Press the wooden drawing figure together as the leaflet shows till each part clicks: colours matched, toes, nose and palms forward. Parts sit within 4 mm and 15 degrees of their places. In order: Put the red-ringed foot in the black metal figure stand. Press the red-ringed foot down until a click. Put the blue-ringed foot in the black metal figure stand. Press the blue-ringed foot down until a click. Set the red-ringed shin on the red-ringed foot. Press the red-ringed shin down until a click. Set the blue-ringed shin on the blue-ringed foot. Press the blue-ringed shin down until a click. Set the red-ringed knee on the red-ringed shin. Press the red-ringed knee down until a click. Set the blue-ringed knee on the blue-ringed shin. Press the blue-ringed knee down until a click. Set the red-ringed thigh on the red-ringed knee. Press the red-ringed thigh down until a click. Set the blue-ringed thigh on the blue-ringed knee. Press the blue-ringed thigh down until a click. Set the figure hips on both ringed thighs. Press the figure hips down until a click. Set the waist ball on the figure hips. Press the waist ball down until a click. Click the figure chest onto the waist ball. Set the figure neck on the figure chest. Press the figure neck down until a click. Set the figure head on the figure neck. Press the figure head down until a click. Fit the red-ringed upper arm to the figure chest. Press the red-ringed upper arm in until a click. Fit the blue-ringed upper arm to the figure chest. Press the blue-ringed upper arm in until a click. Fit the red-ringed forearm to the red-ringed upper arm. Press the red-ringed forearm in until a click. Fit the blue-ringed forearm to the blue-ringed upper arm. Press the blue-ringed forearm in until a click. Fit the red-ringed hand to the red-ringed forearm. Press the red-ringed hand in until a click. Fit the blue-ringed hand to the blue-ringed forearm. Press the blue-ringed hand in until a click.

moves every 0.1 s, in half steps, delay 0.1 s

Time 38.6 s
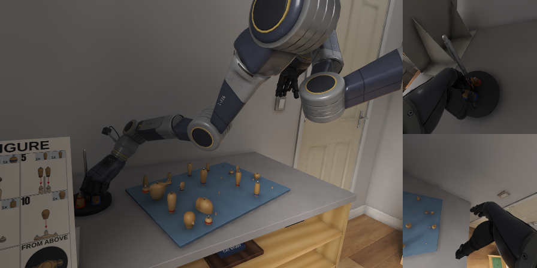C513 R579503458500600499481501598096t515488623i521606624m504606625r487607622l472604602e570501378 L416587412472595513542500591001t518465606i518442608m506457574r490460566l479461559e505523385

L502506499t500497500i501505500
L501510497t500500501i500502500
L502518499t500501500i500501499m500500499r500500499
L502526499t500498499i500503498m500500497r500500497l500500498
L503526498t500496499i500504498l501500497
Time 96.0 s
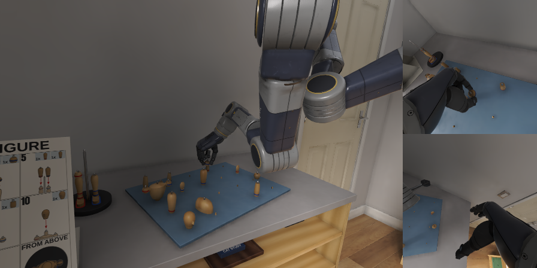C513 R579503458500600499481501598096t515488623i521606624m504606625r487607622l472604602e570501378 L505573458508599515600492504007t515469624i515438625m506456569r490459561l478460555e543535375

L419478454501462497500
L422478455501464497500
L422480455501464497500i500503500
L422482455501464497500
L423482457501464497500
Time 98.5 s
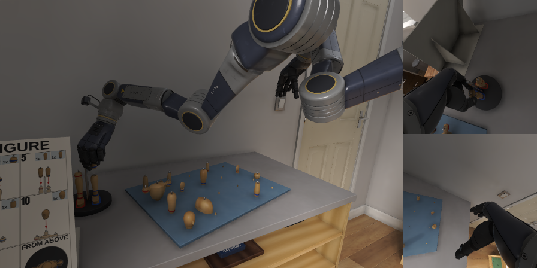C513 R579503458500600499481501598096t515488623i521606624m504606625r487607622l472604602e570501378 L416562411493597522530481594007t515470625i516438626m506457570r490459562l478460556e499514391

hold
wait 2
L506496498
hold
L503498498
hold
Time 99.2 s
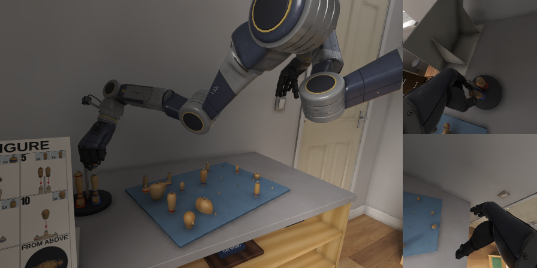C513 R579503458500600499481501598096t515488623i521606624m504606625r487607622l472604602e570501378 L417561412493597522530481594007t515470625i516438626m506457570r490459562l478460556e499514391

Lt500495498i500504498m500500499r500500499
Lt500493498i501506498l501500499
Lm500500498r500500498
hold
Li500506499l500500499
hold
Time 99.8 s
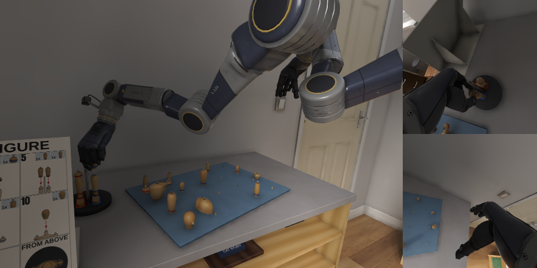C513 R579503458500600499481501598096t515488623i521606624m504606625r487607622l472604602e570501378 L416562411493597522530481594006t515469624i516438626m506456568r490459560l479460555e499514391

hold
L502506499
L501514502
L500516500
L502514499
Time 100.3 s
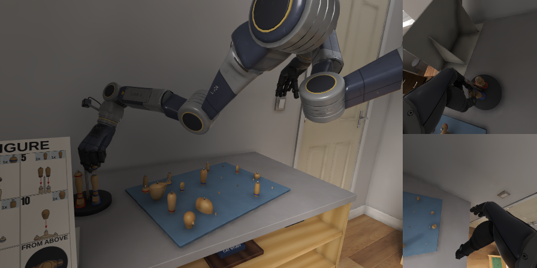C513 R579503458500600499481501598096t515488623i521606624m504606625r487607622l472604602e570501378 L416564412493597522530481594006t515469624i515438626m506457568r490459560l478460554e499514390

L503512498
L503508498
L503508498
L503508498
L503504498
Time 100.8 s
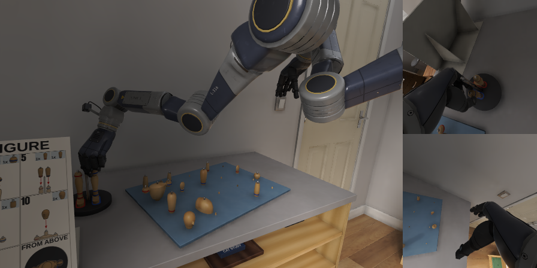C513 R579503458500600499481501598096t515488623i521606624m504606625r487607622l472604602e570501378 L416567412493597522530481594006t515469624i515438626m506457568r490459560l478460554e499514390

hold
Lt501492498i501507498m500499499r500499499
Lt501491498i501509498m500499498r500499498l500499499
L502502499499500498500t501493498i501507498
Lt500498500i500502500m500501500r500501500l501500500
L503500498t500501500i500499500m500501501r500501501l500501501
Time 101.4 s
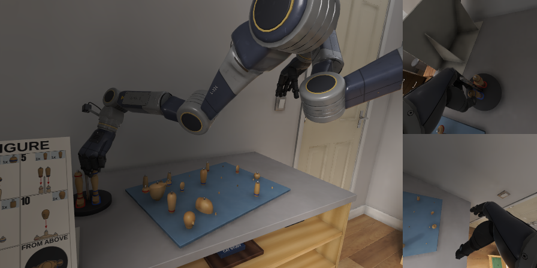C513 R579503458500600499481501598096t515488623i521606624m504606625r487607622l472604602e570501378 L416568412493597521530482594007t515469624i515439626m506456566r490458558l478459553e498514390

Lt500502500i500497500
Lt500503500i500496500m500500501r500500501
Lt500504500i499495500
Lt500503500m500500502r500500502l501500502
Lm500500505l501501503
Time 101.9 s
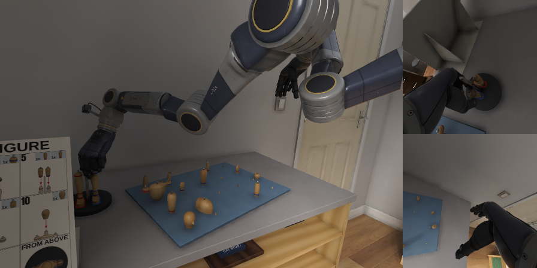C513 R579503458500600499481501598096t515488623i521606624m504606625r487607622l472604602e570501378 L416568412493598521530482594013t515473625i515434626m507457567r490459560l478460555e498514390

Lm500500505r500500502
Lm500500504r500500502l501501502
Lt500499500i500501499r500500502l500500502
L503486501490500504500m500500502r500500502
L503476501481500507500r500500502
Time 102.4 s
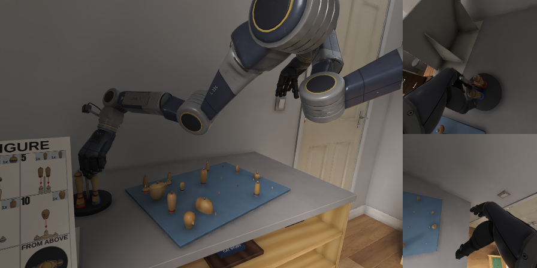C513 R579503458500600499481501598096t515488623i521606624m504606625r487607622l472604602e570501378 L416568412493598520530483594014t515474624i515433625m507457573r490459564l479461558e498514390

L506472501478500507500l500500501
L506474501480500506500r500500502
L503484501487500506500i500501500r500501501
L503494498
hold
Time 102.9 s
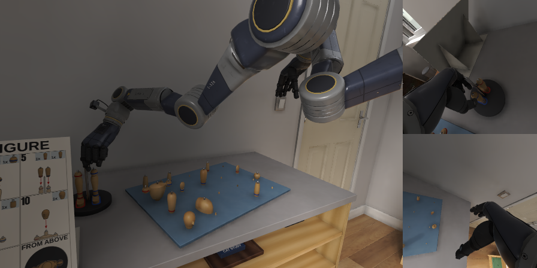C513 R579503458500600499481501598096t515488623i521606624m504606625r487607622l472604602e570501378 L416562412487599504531500595013t515473624i515433625m507457574r490460566l478461560e497511392

Lt500496500i500503500
Lt500495500i500504500
L503500498t500495500i500504500
Lt500495500i500504500
Li500504500
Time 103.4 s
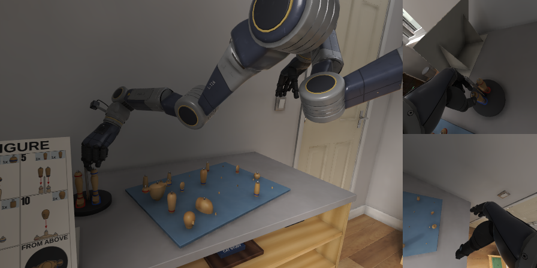C513 R579503458500600499481501598096t515488623i521606624m504606625r487607622l472604602e570501378 L416563412487599504531500595005t515468624i515438625m507457574r490460566l478461560e497511392

Lt500497499i500503499
Lt501492498i501507498m500500498r500499498l501500498
Lt500499500i500501500m499500500r500499500l501500500
Lt500496499i500503499m500500499r500500499l500500499
Lt500494498i501506498m500500497r500500497l500500498
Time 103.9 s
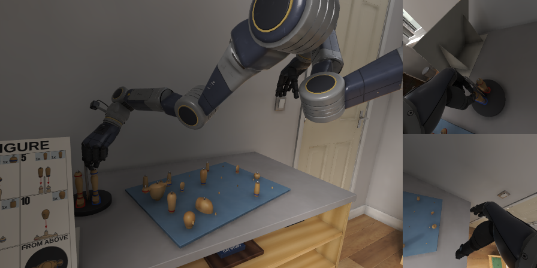C513 R579503458500600499481501598096t515488623i521606624m504606625r487607622l472604602e570501378 L416563412487599504531500595000t515462624i516443624m506457573r490459565l479461559e497511392

Lt500503501i500498501m500500501r500500501l500500501
hold
Lt500506502i499495502r500500502
Li500498501
Lt500501500i499500500
Li500501500
L503498498t500494500i500505500
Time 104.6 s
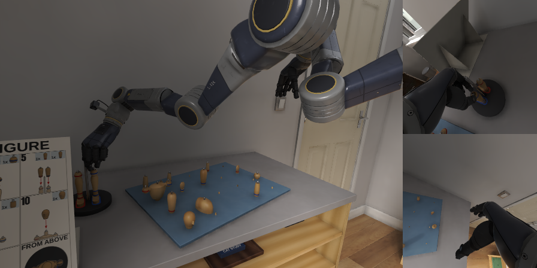C513 R579503458500600499481501598096t515488623i521606624m504606625r487607622l472604602e570501378 L416563412487599504531500595002t515466625i516441626m506457574r490460566l479461560e497511392

L503502498t500494500i501506500
L503504498t500494500i501507500
L501506497t500498499i501504499
L502512499t500493497i501507497m500500499r500500499l500500499
L503520498t501489496i502510496m500500497r500500497l500500497
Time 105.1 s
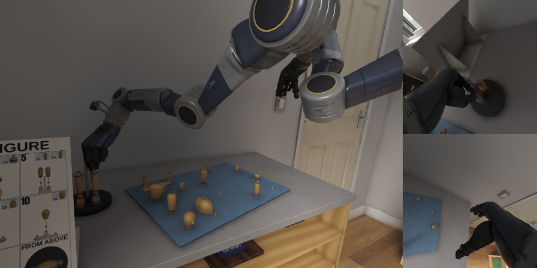C513 R580503458500600499481500598096t515488623i521606624m504606625r487607622l472604602e570501378 L416563412487599504530500595000t515462625i516445626m506457574r490460566l479461560e496511391

L502526499t501487495i502512495l501500497
L503526498t501488496m500500497r500500497
Lm500500497r500500497l501499497
Lm500500497
L503524501500500496500m500500497r500500497l500500498
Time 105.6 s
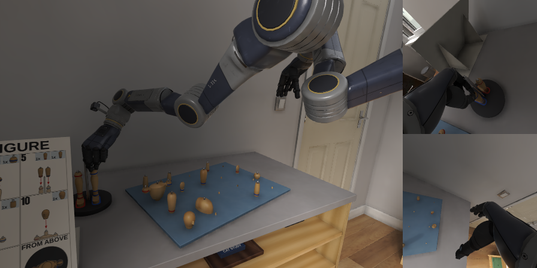C513 R580503458500600500481500598096t515488623i521606624m504606625r487607622l472604602e570501378 L416564412486599504530500595000t515462624i516445625m506457570r490460561l479460555e496510391

Lm500500497r500500497l500500498
hold
L503522498t501491497i502509497m500500498
L506512498t500497499i500503499m500500501r500500501
L506500498t500501500i500499500l500500501
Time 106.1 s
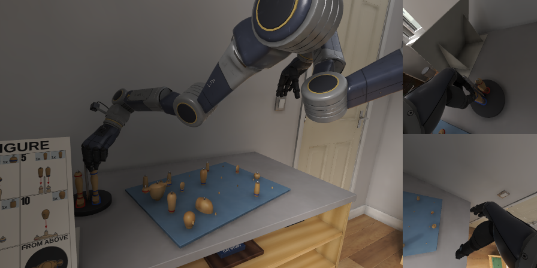C513 R580503458500600499481500598096t515488623i521606624m504606625r487607622l472604602e570501378 L416564412487599504530500595000t515462624i517445625m506457566r491460558l479460553e496510391

L503492498t500502500i499498500e507498507
L505484497t500503500i500497500
L514474496t500503500i499497500
L526468493500502500500i500497500m500500501r500500501l500500501
L537472488499508498500m500500502r500500502l500501503
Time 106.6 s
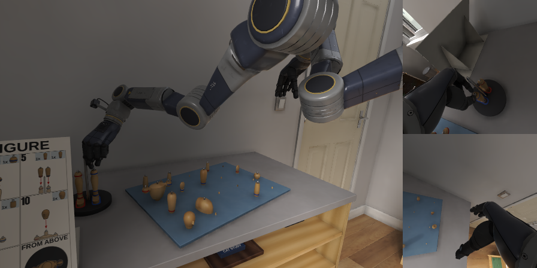C513 R579503458500600499481501598096t515488623i521606624m504606625r487607622l472604602e570501378 L418560412488599504531500595001t515465624i516442625m506456568r491460559l479460554e498511393

L549478488498514497500t500503500i499496500m500500502l500501504
L560486486497522495500t500512500i499488500m500500502r500500502l500500504
L566490484497528492500t500513500i499487500m500500502r500500502l500500502
L567494486497532492500m500500502l501500502
L567498486496534493500m500500502r499500502
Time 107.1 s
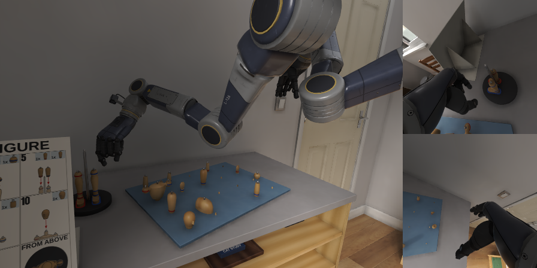C513 R579503458500600499481501598096t515488623i521606624m504606625r487607622l472604602e570501378 L433556408493600504549499587019t515477624i515429625m506456571r491460563l478461558e512523389

L564500485493534493500m500500502r499500502
L562502486493532493500m500500502r500500502
L562504489494532494500r500500502
L562506489494534494500
L561506488493534493500
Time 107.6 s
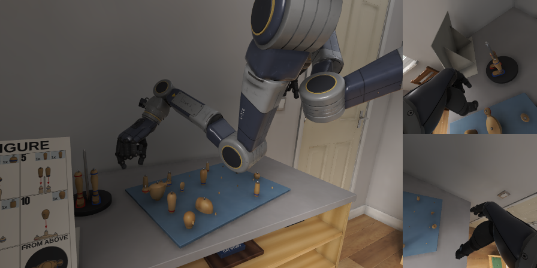C513 R579503458500600499481501598096t515488623i521606624m504606625r487607622l472604602e570501378 L450557405500600500575500567022t515479624i515427625m507457574r490460566l479461560e526534378

L562508489493532493500
L564512488492532495500
L564514488492534495500
L564514488492532495500
L560516490493528497500
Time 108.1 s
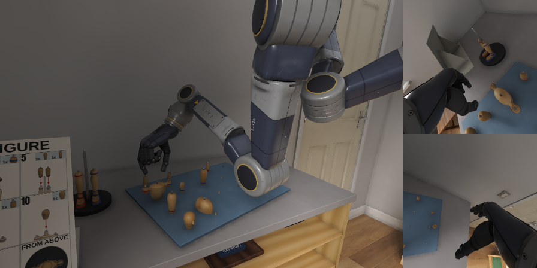C513 R579503458500600499481501598096t515488623i521606624m504606625r487607622l472604602e570501378 L468560402504600491592500539022t515479624i515427625m507457574r490460566l479461560e533541361

L551520491494522499500
L542522492496518498500
L531524492496512498500
L518522495499506498500
L511514498
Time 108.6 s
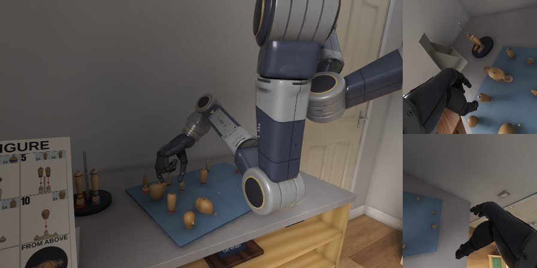C513 R579503458500600499481501598096t515488623i521606624m504606625r487607622l472604602e570501378 L479567400503599486598500522022t515480624i515427625m507457574r490460566l479461560e535544346

hold
hold
hold
L500518496
L498540494
L500546493
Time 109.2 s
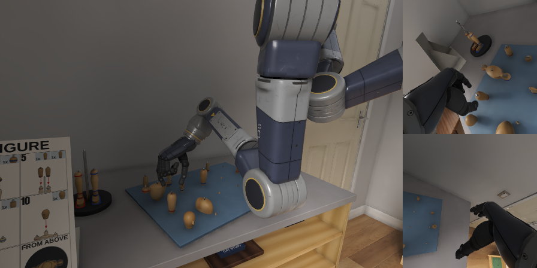C513 R579503458500600499481501598096t515488623i521606624m504606625r487607622l472604602e570501378 L479569400503599487598500522022t515480624i515427625m507457574r490460566l479461560e535544345

L502542496
L503530498
L503516498
L503506498
hold
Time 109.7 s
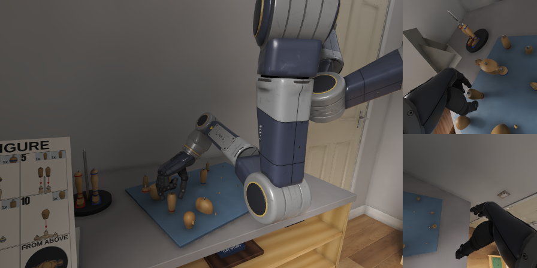C513 R579503458500600499481501598096t515488623i521606624m504606625r487607622l472604602e570501378 L479579399503599487598500522022t515479624i515427625m507457574r490460566l479461560e535545340

hold
Lt500495500i500505500
hold
Lt500495500i500505500
Lt500496500i500505500
Lt500496500i500505500
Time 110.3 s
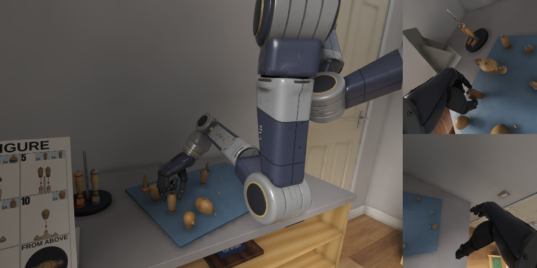C513 R579503458500600499481501598096t515488623i521606624m504606625r487607622l472604602e570501378 L479579399503599487598500522016t515475624i515431625m507457574r490460566l479461560e535545340

Lt500496500i500506500
Lt501497499i501504499
Lt501492498i501508498m500500498r500499498l500500498
Lt501488497i502511497m500500497r500500497
Lm500500497r500500497l501500497
